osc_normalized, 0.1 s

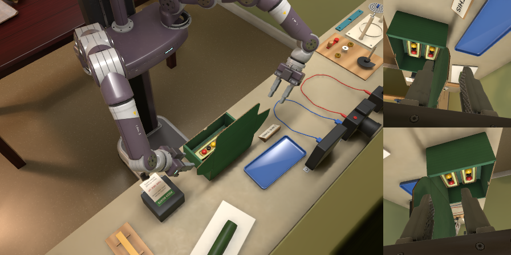R 541 -187 1030, 6 64 -76, -100 10 0, 40. L 583 245 1058, 8 -61 -79, 99 10 2, 39. Base. Camera 935 -500 1985, -42 37 -83, 67 74 -1

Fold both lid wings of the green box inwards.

[0.057, -0.075, 0.050, 0.000, 0.000, 0.000, 0.14, -0.002, 0.001, 0.002, 0.000, 0.000, 0.000, 0.17, 0.000, 0.000, 0.000]
